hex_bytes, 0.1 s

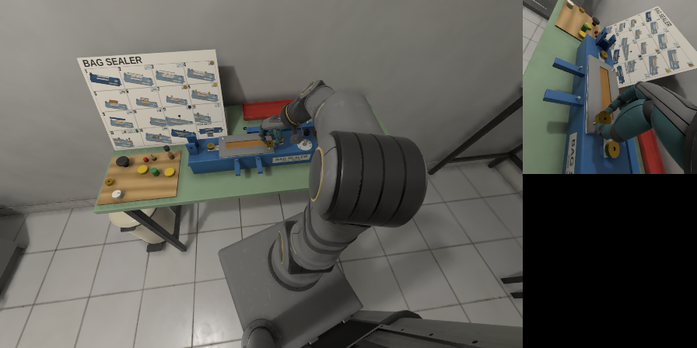R 28 485 432, 1 100 0, -88 1 47, 9, tips 13 24 104, 13 55 105, 5 38 53. Base. Head -25 57. Camera 1374, 0 84 54, 100 0 0

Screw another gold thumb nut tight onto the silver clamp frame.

8068008297E680A800FFF800800800800800800800800800800800800800800
